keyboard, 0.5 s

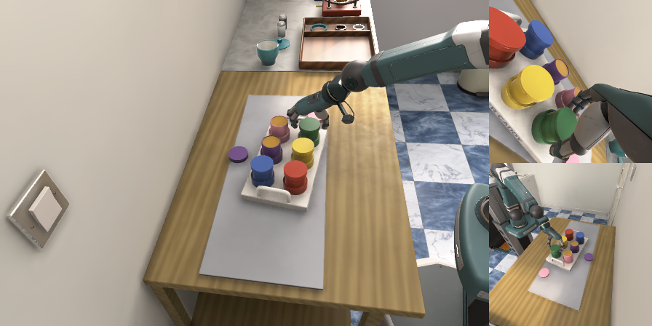R 126 705 816, 7 96 27, -97 0 25, 70, tips 14 3 124, 21 88 125, 3 88 125. Base. Camera 806, -7 72 69, 100 10 0

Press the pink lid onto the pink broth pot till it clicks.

> d2 r12 w6 e1 z8 thumb 0 1 1 index 0 -1 0 middle 1 -1 0
